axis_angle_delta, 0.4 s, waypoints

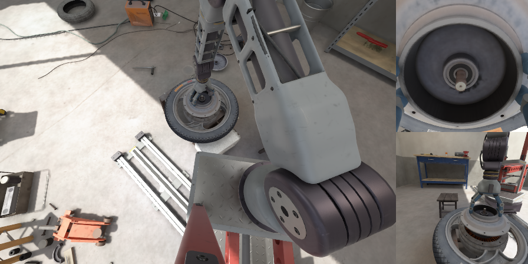R 810 248 380, 0 0 -100, -67 74 0, 113, tips 18 -66 147, 18 63 147, -18 63 147, -18 -65 147. Base. Camera 303 198 1115, 36 5 -93, 14 -99 0

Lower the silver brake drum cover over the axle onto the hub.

position: 0.0 0.0 -4.0; gripper: 9.8; thumb: -0.1 2.8 0.2; index: 0.2 -4.4 -0.1; middle: 0.2 -4.4 -0.1; ring: 0.2 4.3 0.1
base: 0.0 0.0 0.0
